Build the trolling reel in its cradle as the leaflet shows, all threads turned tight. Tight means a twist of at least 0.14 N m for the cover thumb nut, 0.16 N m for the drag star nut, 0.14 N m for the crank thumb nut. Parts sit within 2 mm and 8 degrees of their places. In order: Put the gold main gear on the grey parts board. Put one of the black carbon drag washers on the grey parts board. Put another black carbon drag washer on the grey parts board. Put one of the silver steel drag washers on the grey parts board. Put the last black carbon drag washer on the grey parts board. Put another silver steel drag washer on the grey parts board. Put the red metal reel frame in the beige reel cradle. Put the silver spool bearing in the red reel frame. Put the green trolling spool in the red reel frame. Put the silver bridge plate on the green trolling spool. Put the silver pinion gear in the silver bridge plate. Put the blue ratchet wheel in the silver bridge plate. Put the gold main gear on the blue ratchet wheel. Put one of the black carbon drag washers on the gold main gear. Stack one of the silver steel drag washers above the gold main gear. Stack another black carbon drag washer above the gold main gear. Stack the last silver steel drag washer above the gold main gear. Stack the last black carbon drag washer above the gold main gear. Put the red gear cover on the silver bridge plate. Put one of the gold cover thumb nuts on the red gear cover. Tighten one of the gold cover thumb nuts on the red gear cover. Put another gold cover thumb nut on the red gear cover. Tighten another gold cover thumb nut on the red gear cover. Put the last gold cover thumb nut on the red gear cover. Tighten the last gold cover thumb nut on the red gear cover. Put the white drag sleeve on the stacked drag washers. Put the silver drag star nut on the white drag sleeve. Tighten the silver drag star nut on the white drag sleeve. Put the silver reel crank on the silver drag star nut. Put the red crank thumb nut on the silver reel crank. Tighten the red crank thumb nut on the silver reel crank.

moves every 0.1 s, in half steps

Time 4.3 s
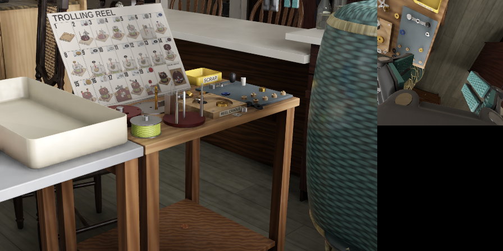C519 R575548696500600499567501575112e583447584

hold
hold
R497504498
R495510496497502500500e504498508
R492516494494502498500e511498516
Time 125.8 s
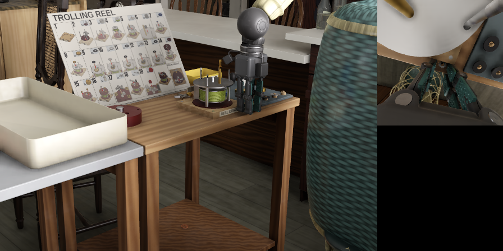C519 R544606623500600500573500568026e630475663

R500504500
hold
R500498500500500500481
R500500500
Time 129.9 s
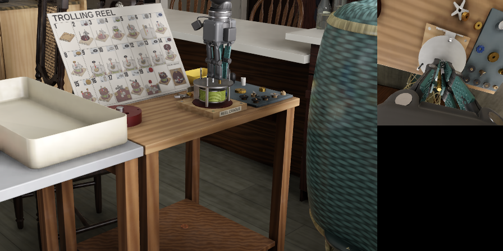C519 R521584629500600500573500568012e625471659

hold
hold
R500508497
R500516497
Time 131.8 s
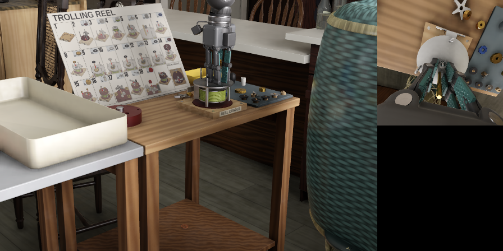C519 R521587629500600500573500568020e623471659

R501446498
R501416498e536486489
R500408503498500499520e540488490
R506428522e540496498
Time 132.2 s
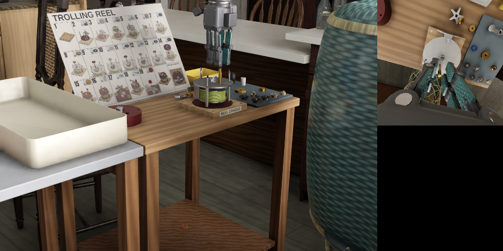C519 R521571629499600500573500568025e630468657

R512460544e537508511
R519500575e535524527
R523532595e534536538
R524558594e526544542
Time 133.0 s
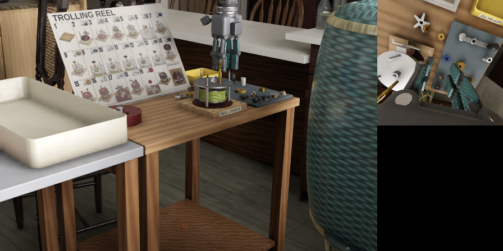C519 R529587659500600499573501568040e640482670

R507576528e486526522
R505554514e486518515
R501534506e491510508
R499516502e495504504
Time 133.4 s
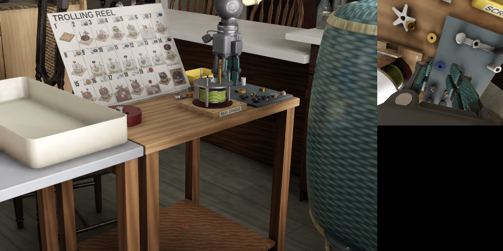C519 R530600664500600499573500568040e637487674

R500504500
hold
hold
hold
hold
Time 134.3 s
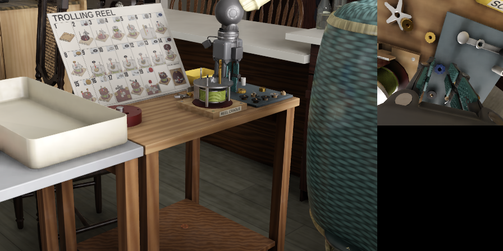C519 R530604664500600500573500568034e636487674

R500516500
R498506499
hold
hold
R500502500500500500481
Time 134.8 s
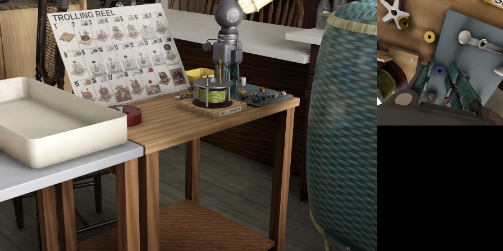C519 R530606664500600500573500568034e635488674

hold
hold
hold
hold
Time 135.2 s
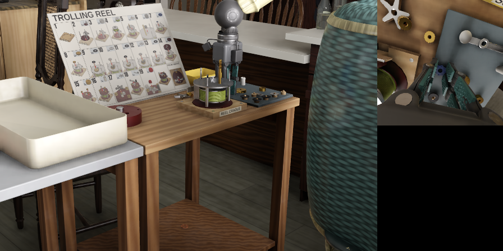C519 R530606664500600500573500568021e635488674

hold
R499474494e512496497
R498446489e520486490
R495418476e521472479
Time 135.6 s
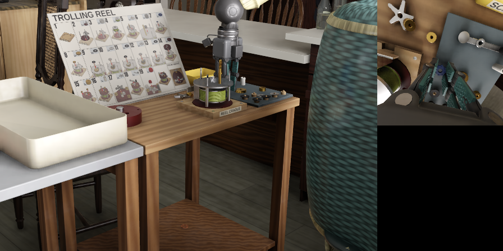C519 R530600663500600500573500568021e637487674

R490404460e517464471
R486396442e511456463
R485398431e502452458
R482404415e493452457
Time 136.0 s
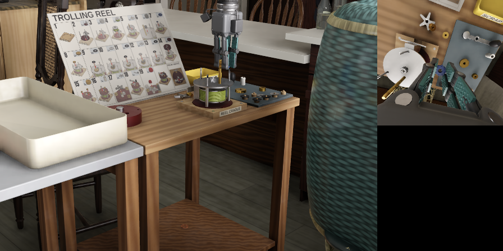C519 R528579652499600501573500568021e640477666

R479418406e484454455
R479448409e475460461
R481476420e469470469
R486500442e472484481
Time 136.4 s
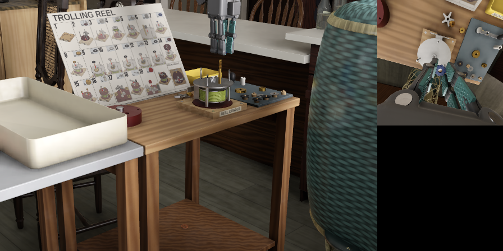C519 R524566633500600501573499568021e635468657

R491512463
R496510482
hold
hold
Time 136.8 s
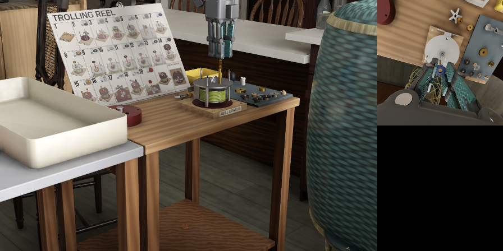C519 R523568628500600500573500568021e632467655

hold
hold
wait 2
R500502500
hold
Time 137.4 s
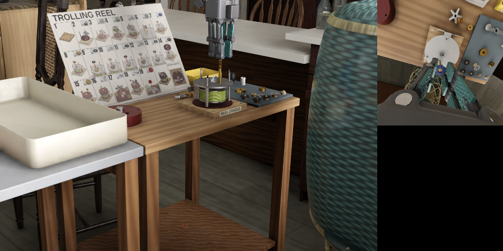C519 R523568628500600500573500568021e632467656

R501504498
R501508498
R498510499
R498510499
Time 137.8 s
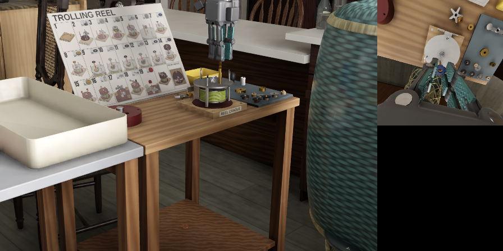C519 R523570628500600500573500568021e631468656

R500510500
R500510500
R500508500
hold
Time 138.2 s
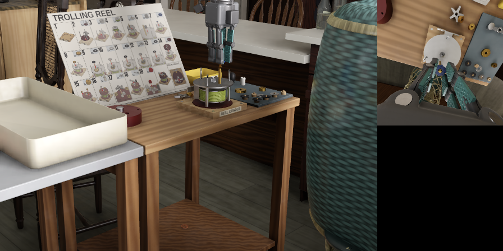C519 R523572628500600500573500568021e631468656

hold
hold
R500512500
R500528500
R498546499e482512511
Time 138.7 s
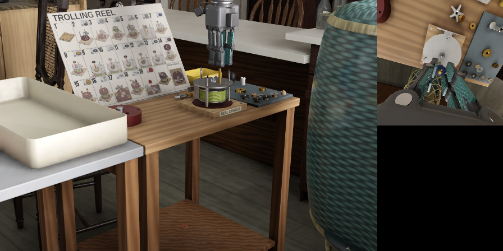C519 R523575628500600500573500568021e629468656

R498552499e477514513
R500550500e479512511
R500538500
R501528498
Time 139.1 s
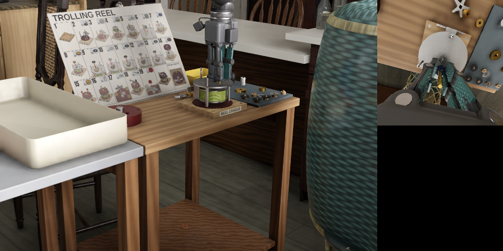C519 R523585628500600500573500568021e625471658

R501520498
R500512500
R498504499
R498504499
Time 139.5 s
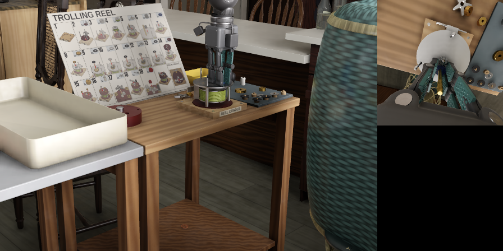C519 R523587628500600500573500568021e624471659

hold
hold
R500500500
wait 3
R498500499500500500510
R498500499500500500508
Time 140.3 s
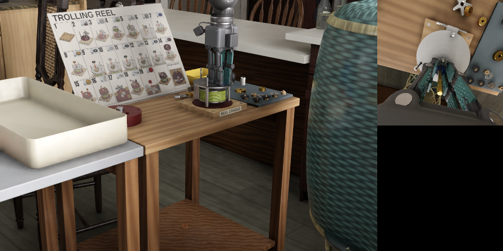C519 R523587628500600500573500568028e624471659

hold
hold
hold
hold
R500474500
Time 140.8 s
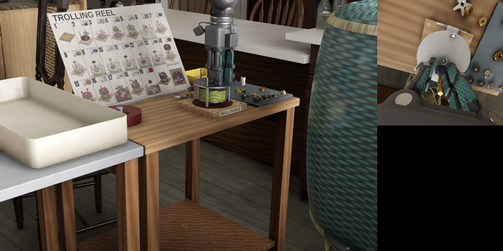C519 R523587628500600500573500568029e624471658

R500446500
R501416498e537486488
R502404501500500500514e543486490
R510424523e547496498
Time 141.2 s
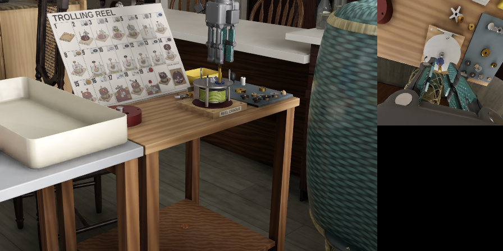C519 R523569629499600500573500568035e631468656

R522460547e547510511
R535504577e553530530
R544536597e556542542
R548562602e552550547
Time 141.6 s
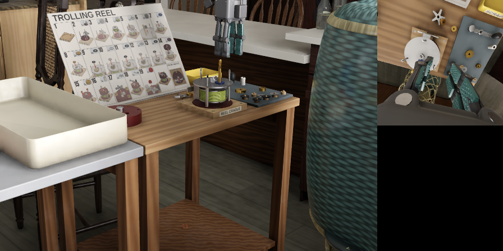C519 R531571646499600500573501568043e643473662

R546574598e544552544
R542586590e534552541
R538590582e526550538
R530586566e516544532
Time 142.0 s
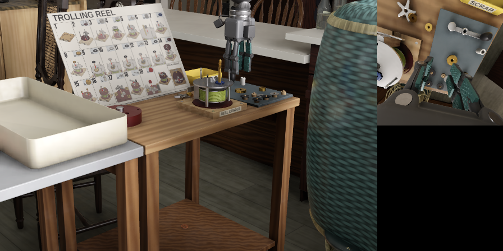C519 R540590664500600499573501568043e651485671

R524574548e508536526
R514552531e502524517
R508534519
R504516508
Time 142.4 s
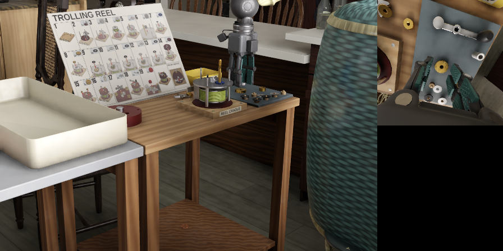C519 R543600671500600500573500568043e652491675

hold
hold
hold
hold
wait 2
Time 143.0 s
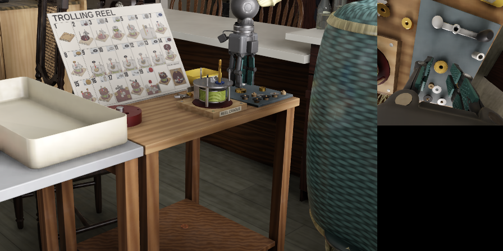C519 R543600671500600500573500568043e652491675

R499516502
R499530504
R499528504
R499514502
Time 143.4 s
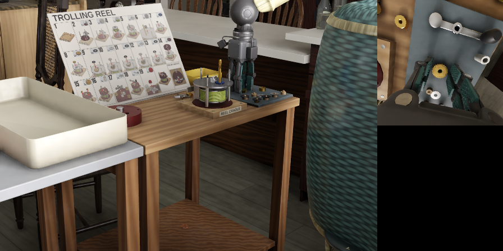C519 R543605672500600500573500568043e650492676

hold
hold
R501500498500500500478
hold
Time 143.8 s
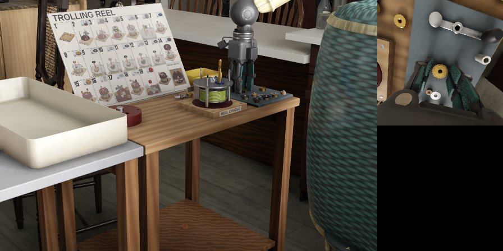C519 R543605672500600500573500568036e650492676

hold
hold
hold
hold
R493480487e500494497
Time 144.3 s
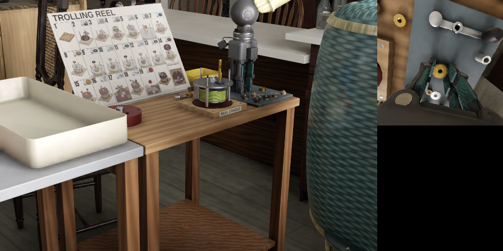C519 R543605671500600500573500568029e650492676

R486458472e497484490
R482438458e493470480
R476428449e489464474
R471418440e486458469
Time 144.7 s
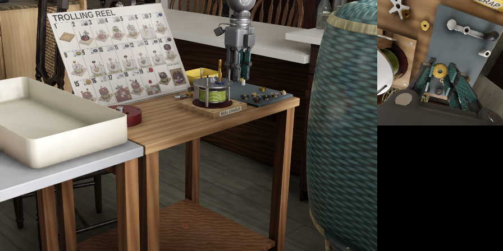C519 R538591662500600501573500568029e649486673

R470416434e481456465
R468416430e480456464
R466420426e474456462
R462430421e466456462
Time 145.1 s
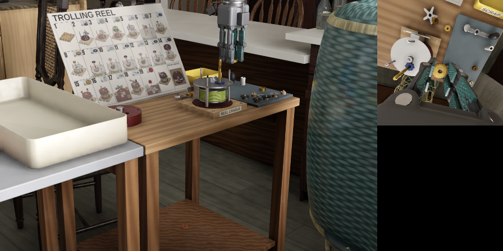C519 R531574647500600501573500568029e644476664

R459440416e459460461
R462462421e455466466
R468486433e457476474
R476500452e465486483
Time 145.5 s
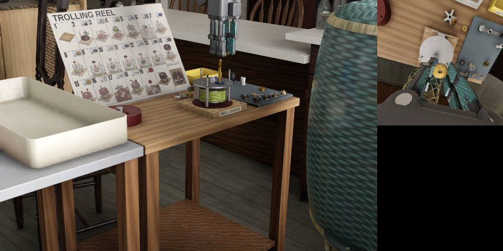C519 R524567631500600501573499568029e635468657

R484506468e476494492
R494506485
R498502496
R500500500
